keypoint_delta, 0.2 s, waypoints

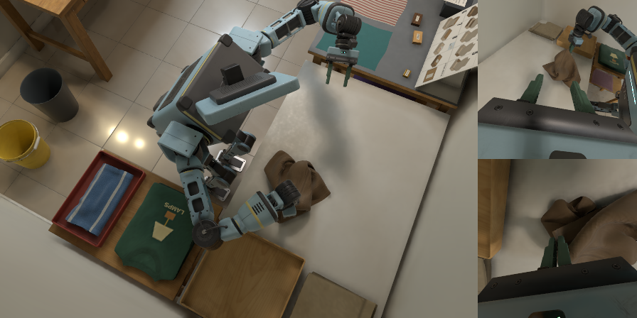R 131 1445 368, 4 100 0, -17 1 99, 5. L 321 1200 787, -19 50 -84, -98 0 22, 54. Base. Camera 1543, -4 93 37, 100 4 0

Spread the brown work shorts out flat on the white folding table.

R504463510510500506511500497 L500500500
